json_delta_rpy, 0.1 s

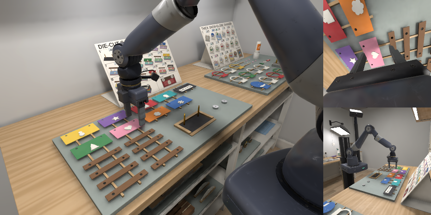R 496 287 68, 0 0 -100, -94 -35 0, 70. Base. Camera -64 402 428, 81 -31 -50, -37 -93 -2

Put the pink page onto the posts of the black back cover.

{"arm": {"position": {"x": 2.8, "y": 8.4, "z": -2.1}}}
